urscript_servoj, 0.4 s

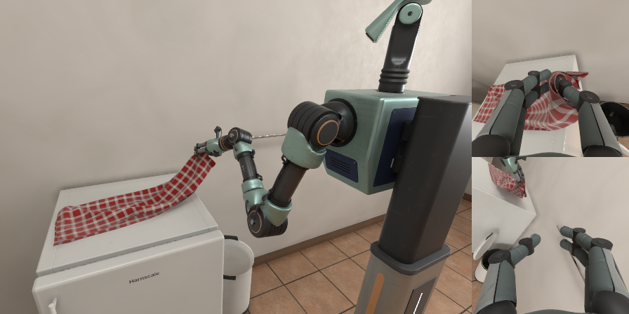R joints -2 53 127 100 -38 6, 500 -172 1137, 56 81 -17, 66 -31 69, 30, tips 0 -24 145, 12 23 147, -12 23 146. L joints 8 11 124 -18 -76 87, 584 362 1047, 79 40 -46, 19 -88 -44, 0, tips 0 10 147, 12 -7 148, -12 -6 148. Torso joints 729. Camera -395 687 1419, 83 -43 -35, -44 -90 4
servoj([-0.0287, 0.9310, 2.2174, 1.7436, -0.6635, 0.1084]) # right
rq_move(194) # right
set_thumb([0.000, -0.024, 0.145]) # right
set_index([0.012, 0.023, 0.147]) # right
set_middle([-0.012, 0.023, 0.146]) # right
servoj([0.1340, 0.1847, 2.1663, -0.3067, -1.3223, 1.5189]) # left
rq_move(255) # left
set_thumb([0.000, 0.010, 0.147]) # left
set_index([0.012, -0.007, 0.148]) # left
set_middle([-0.012, -0.006, 0.148]) # left
set_torso([0.729])

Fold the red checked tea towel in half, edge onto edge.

servoj([-0.0297, 0.9330, 2.2179, 1.7450, -0.6618, 0.1078]) # right
rq_move(193) # right
set_thumb([0.000, -0.024, 0.146]) # right
set_index([0.012, 0.024, 0.146]) # right
servoj([0.3483, 0.3636, 2.2256, -0.0746, -1.6352, 1.6530]) # left
set_thumb([0.000, -0.026, 0.122]) # left
set_index([0.012, 0.022, 0.130]) # left
set_middle([-0.012, 0.021, 0.130]) # left
